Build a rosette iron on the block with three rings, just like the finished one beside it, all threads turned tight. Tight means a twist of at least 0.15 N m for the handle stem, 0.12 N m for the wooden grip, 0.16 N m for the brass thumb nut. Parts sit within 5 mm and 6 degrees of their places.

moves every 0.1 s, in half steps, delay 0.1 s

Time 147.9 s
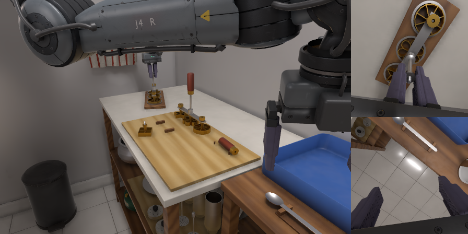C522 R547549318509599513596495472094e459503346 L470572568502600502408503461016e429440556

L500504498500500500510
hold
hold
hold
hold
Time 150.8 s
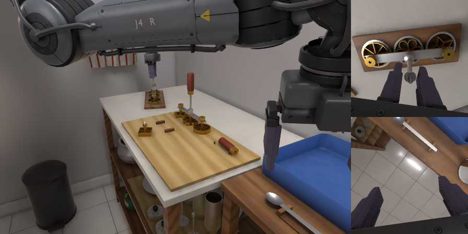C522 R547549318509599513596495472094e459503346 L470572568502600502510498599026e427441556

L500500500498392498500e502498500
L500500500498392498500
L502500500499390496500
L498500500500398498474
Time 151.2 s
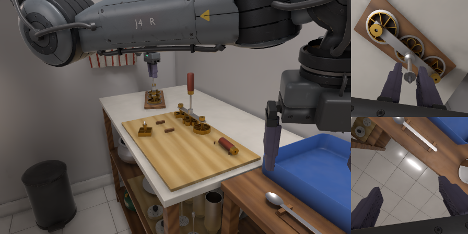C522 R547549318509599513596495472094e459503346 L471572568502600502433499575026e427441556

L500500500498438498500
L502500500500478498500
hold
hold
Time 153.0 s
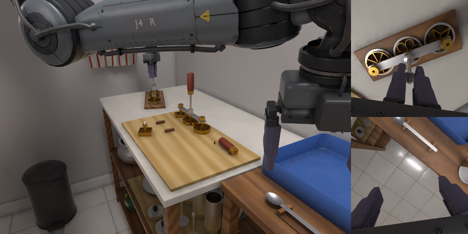C522 R547549318509599513596495472094e459503346 L470572568501600502564498577016e428441556

L500506498502610502500
L500506498502610502500
L500506498502610502500
L500506498503610504500
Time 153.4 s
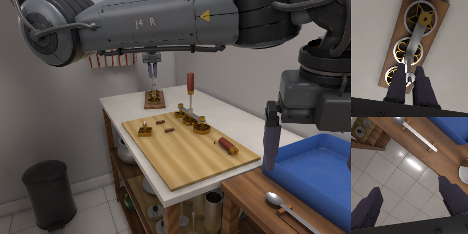C522 R547549318509599513596495472094e459503346 L471572568502600502600498505016e428440556

L500506498503610504500
L500506498502610502500
L500506498502610502500
L498506498503612504500
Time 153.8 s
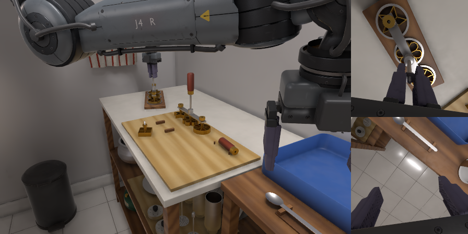C522 R547549318509599513596495472094e459503346 L471572568502600502578500437016e428440556

L498506498503612504500
L498506498503610504500
L498506498503610504500
L498506498503610504500
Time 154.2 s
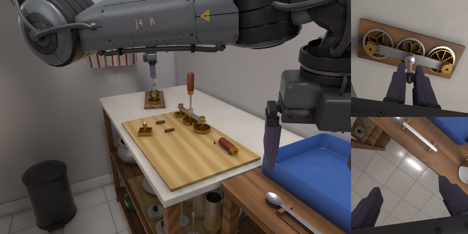C522 R547549318509599513596495472094e459503346 L471572568502600502495502400016e429440556

L498506498503610504500
L498506498503610504500
L498506498502612502500
L498506498502604502500
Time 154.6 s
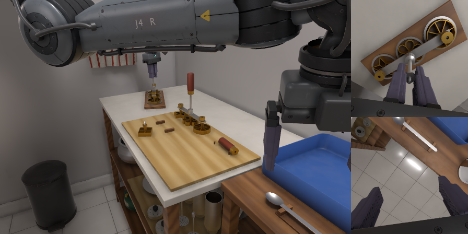C522 R547549318509599513596495472094e459503346 L471572568502600502430503429016e429440556

L498504500502564502500
hold
hold
hold
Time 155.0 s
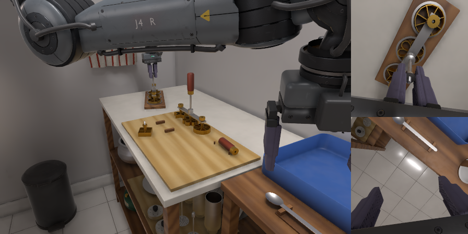C522 R547549318509599513596495472094e459503346 L471572568502600502408503460016e429440556

L500504498502524502500
L500504498502542502500
L498504500500530500500
L498504500500512500500
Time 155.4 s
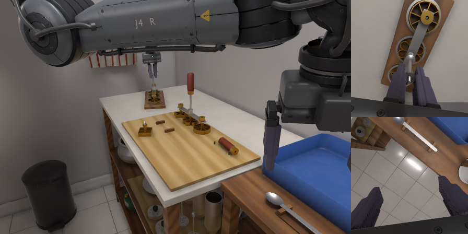C522 R547549318509599513596495472094e459503346 L471572568502600502403502478016e429440556

hold
hold
L500504498500500500510
hold
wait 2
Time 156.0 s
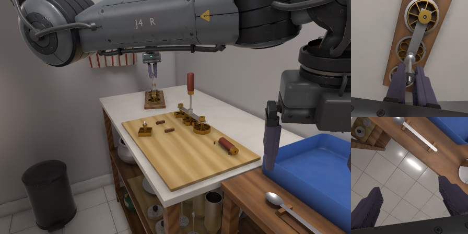C522 R547549318509599513596495472094e459503346 L471572568502600502402503480016e429440556

hold
L500502500
L500500502500476500500
L500500502500434500500
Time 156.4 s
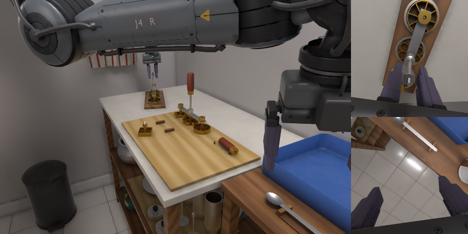C522 R547549318509599513596495472094e459503346 L470573568502600502403502478026e429440556

L500500500498404498500
L498498500497396496500
L498496502500396498500
L500496500500396498500
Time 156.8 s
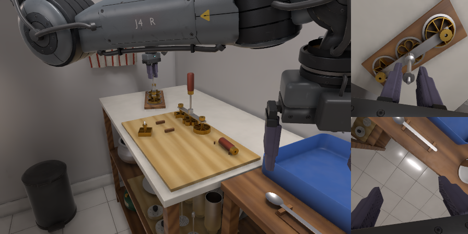C522 R547549318509599513596495472094e459503346 L470573568502600502441503419026e429440556

L502498498497394496500
L500498500497394496500
L500498500498396498500
L500500500498396498500
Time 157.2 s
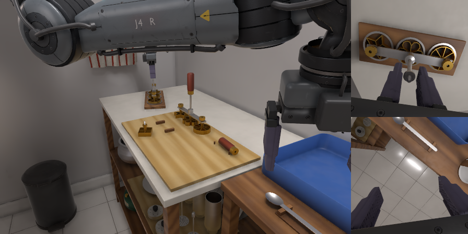C522 R547549318509599513596495472094e459503346 L470572568502600502527502404026e428440556

L500500500498394498500
L500500500500394498500
L500500500500396498500
L500500498497396496500
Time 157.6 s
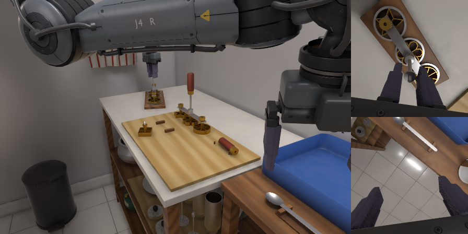C522 R547549318509599513596495472094e459503346 L470572568502600503583500444026e428440556

L500500500497396496500
L500500500498396498500
L500500500498394498500e508498501
L500500500498394498500
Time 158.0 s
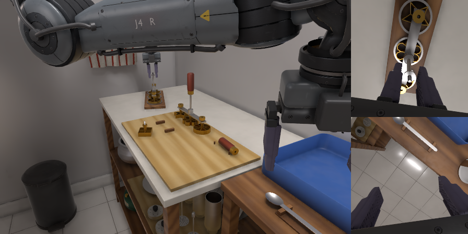C522 R547549318509599513596495472094e459503346 L470572568502600502598498521026e428440556

L502498502500396498500
L498502500498396498500
L500502498497394496500
L500500500500394498500
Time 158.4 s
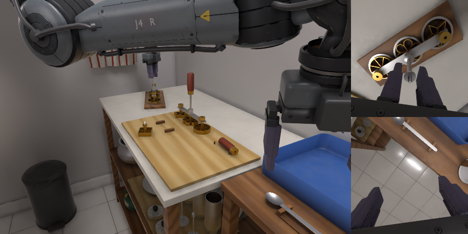C522 R547549318509599513596495472094e459503346 L470572568502600502552497585026e429440556

L500500500498396498500
L500500500497396496500
L500500500498396498500
L500500500498396498500
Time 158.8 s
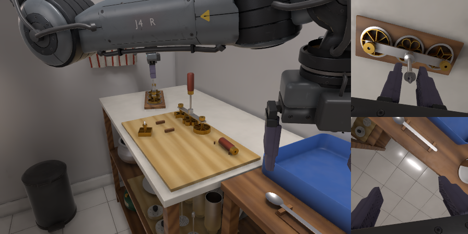C522 R547549318509599513596495472094e459503346 L470572568502600502466498594026e428440556

L500500500500394498500
L498500500500394498500
L502500500497418496473
L500500500498462498500
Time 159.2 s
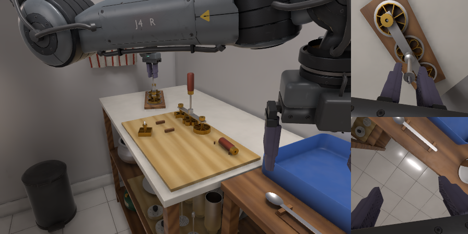C522 R547549318509599513596495472094e459503346 L470572568501600503414500551026e428441556

hold
hold
hold
hold
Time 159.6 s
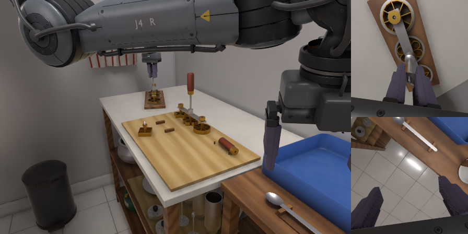C522 R547549318509599513596495472094e459503346 L470572568502600502410501543017e428441556

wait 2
L500502500
L500504500
L500506500502526500500
L500508500502570502500
L500508500502598502500
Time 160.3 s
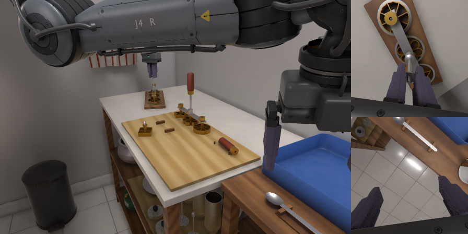C522 R547549318509599513596495472094e459503346 L470572568502600502423500564016e428441556

L500508500502608502500
L500506500503610504500
L500506500505610503500
L500506500505610503500
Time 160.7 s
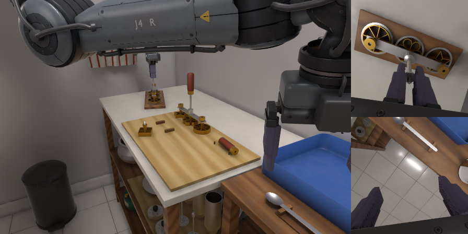C522 R547549318509599513596495472094e459503346 L470572568502600502494498600016e428440556

L500506498503610504500
L502506498502612502500
L502506498502610502500
L500506498502610502500
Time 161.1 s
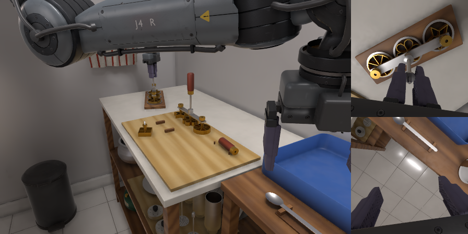C522 R547549318509599513596495472094e459503346 L470572568502600502562497578016e428440556

L500506498503610504500
L500506498503610504500
L499506496503612504500
L499506496503610504500
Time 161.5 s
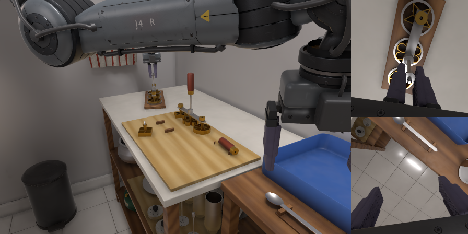C522 R547549318509599513596495472094e459503346 L471572568502600502600498496016e429440556

L499506496503610504500
L499506496501610504500
L497506496501610504500
L497506496503612504500
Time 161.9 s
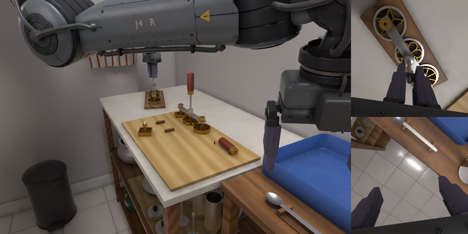C522 R547549318509599513596495472094e459503346 L471572568502600502572500430016e429440556

L497506496503610504500
L498506498503610504500
L498506498503610504500
L498504498503610504500
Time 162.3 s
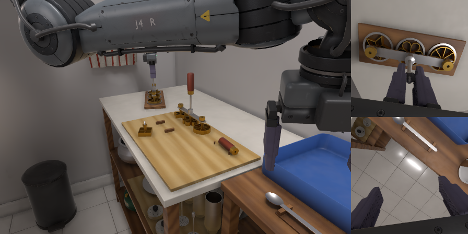C522 R547549318509599513596495472094e459503346 L471572568502600502486502401016e429440556

L498504498502612502500
L498504498502612502500
L498504500503610504500
L498504500503584504500
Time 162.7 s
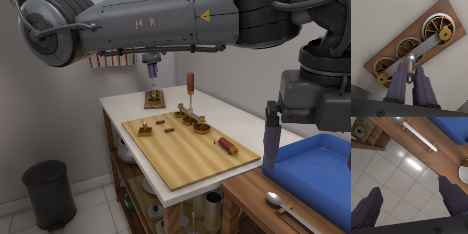C522 R547549318509599513596495472094e459503346 L471572568502600502417503444016e429440556

L498504500502540502500
hold
L498504500500502500500
hold
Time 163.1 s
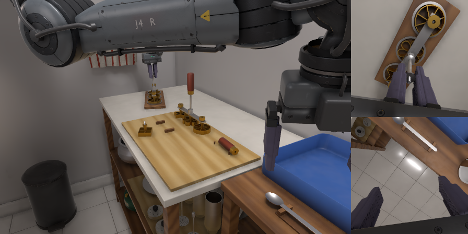C522 R547549318509599513596495472094e459503346 L471572568502600502409503460016e429440556

hold
L498504500500500500511
hold
hold
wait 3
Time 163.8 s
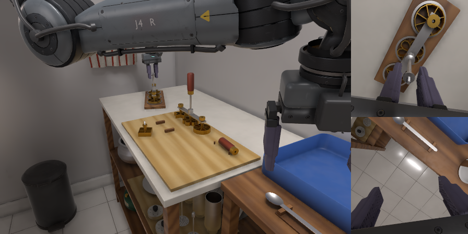C522 R547549318509599513596495472094e459503346 L470573568502600502409502460027e429440556

L500500500500476500500
L500500500500432498500
L502500500500402498500
L500498500498394498500
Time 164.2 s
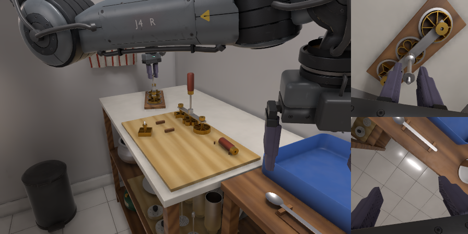C522 R547549318509599513596495472094e459503346 L470573568502600503428503431027e429440556

L500496500497392496500
L500496500499392496500
L500498500498392498500
L500500500498392498500
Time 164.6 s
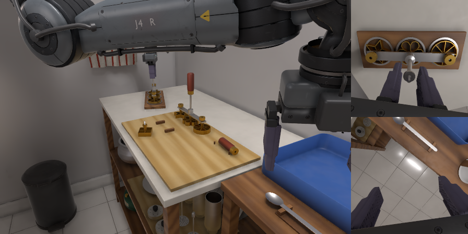C522 R547549318509599513596495472094e459503346 L470572568502600503501503400027e429440556

L500498500498392498500
L500498498497392496500
L500500500500392498500
L500500500500392498500
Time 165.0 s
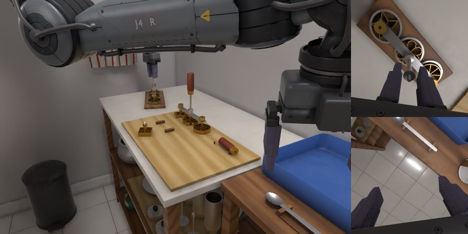C522 R547549318509599513596495472094e459503346 L470572568502600502575500434027e429440556

L500500500497392496500
L500500500497392496500
L500500500498392498500
L500500500498392498500
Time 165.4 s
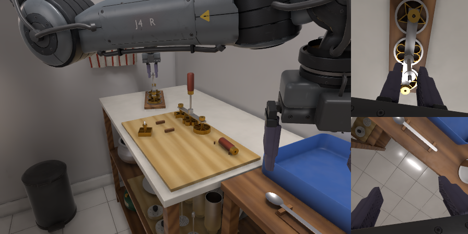C522 R547549318509599513596495472094e459503346 L470572568502600502599498510027e428440556

L500500500498392498500
L498500500498392498500
L500500500500392498500
L500500500500392498500
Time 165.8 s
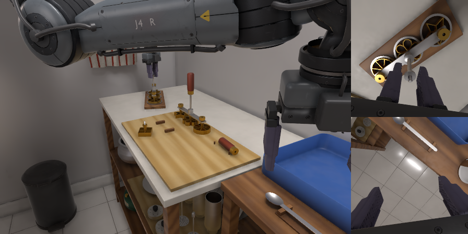C522 R547549318509599513596495472094e459503346 L470572568502600502560497580027e428440556

L500500498497392496500
L500500500497392496500e502494500
L500500502498392498500
L502500502498392498500
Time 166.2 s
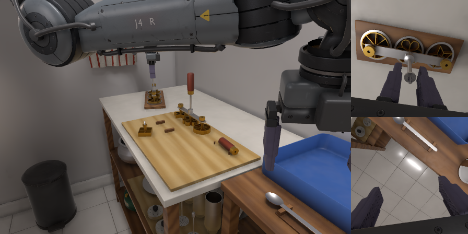C522 R547549318509599513596495472094e459503346 L470572568502600502481498598027e428440556

L498502498498418498473
L500500500500462498500
hold
hold
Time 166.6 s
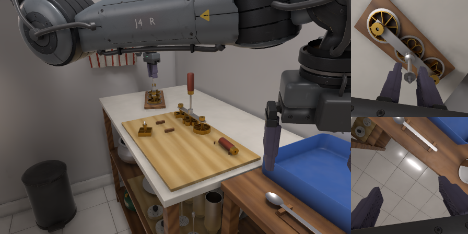C522 R547549318509599513596495472094e459502346 L471572568502600502438499578018e428440556

L500500500500500500500
hold
L500502498
L500506498
L500508498500524502500
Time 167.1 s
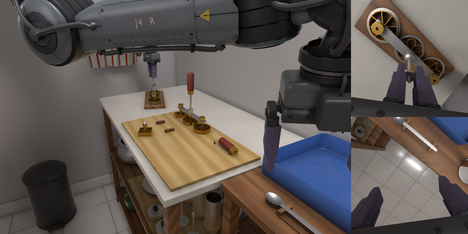C522 R547549318509599513596495472094e459502346 L471572568502600502438500578017e428440556

L500508498502570502500
L500508498502600502500
L500508498503608504500
L500508498503610504500
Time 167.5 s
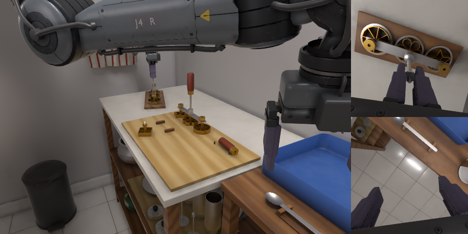C522 R547549318509599513596495472094e459502346 L470572568502600502487498599017e428440556

L500508498503610504500
L500506498502610502500
L500506498502612502500
L500506498502612502500
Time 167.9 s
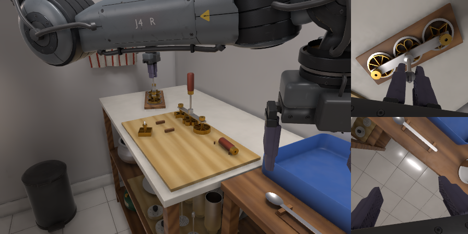C522 R547549318509599513596495472094e459502346 L470572568502600502565497576017e428440556

L500506498503610504500
L500506498503610504500
L500506498502610502500
L500506498502610502500
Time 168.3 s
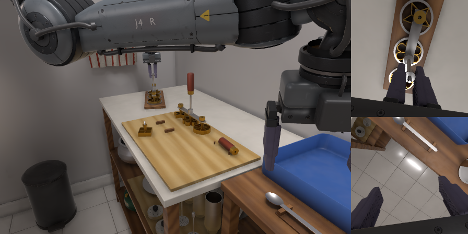C522 R547549318509599513596495472094e459502346 L471572568502600502600498503017e429440556

L500506498503612504500
L500506498503610504500
L500506498503610504500
L500506498503612504500
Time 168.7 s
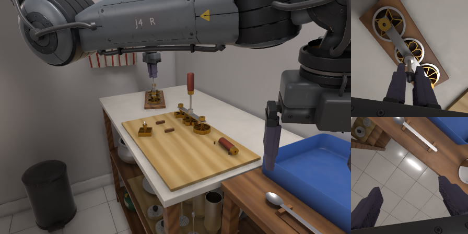C522 R547549318509599513596495472094e459502346 L471572568502600502561501421017e429440556

L500506498503610504500
L500506498502610502500
L500506498502610502500
L500506498503610504500
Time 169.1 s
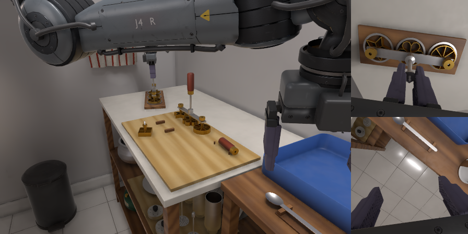C522 R547549318509599513596495472094e459502346 L471572568502600502493502400017e429440556

L500506498503610504500
L500504498503610504500
L500504498503612504500
L500504498500586502500
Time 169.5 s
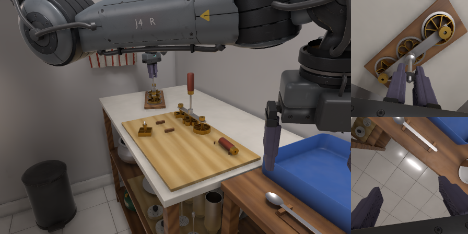C522 R547549318509599513596495472094e459503346 L471572568502600503415503447017e429440556

L500504498500542500500
hold
hold
L500504498500500500510
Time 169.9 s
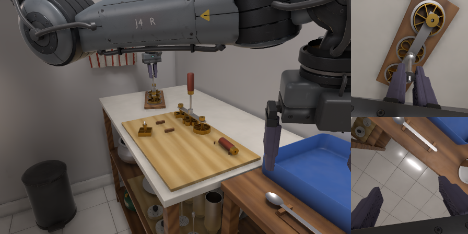C522 R547549318509599513596495472094e459502346 L471572568502600502407503463017e429440556

hold
hold
hold
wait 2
L500500502500494500500
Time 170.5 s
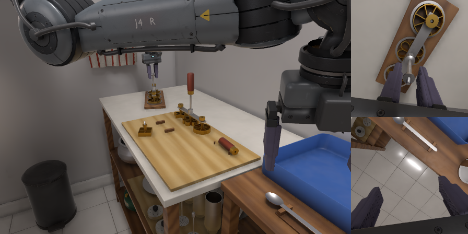C522 R547549318509599513596495472094e459503346 L471573568502600502407503463027e429440556

L500500500500456500500
L500500500498418498500
L500498500498402498500
L500496502500398498500
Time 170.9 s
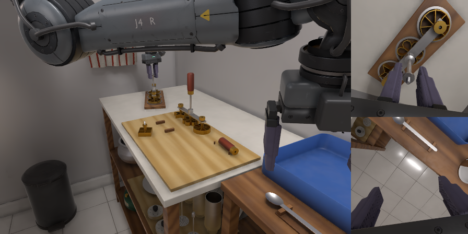C522 R547549318509599513596495472094e459502346 L471573568502600502424503435027e429440556

L500498500500398498500
L500498500497398496500
L500498500497398496500
L500498500498398498500
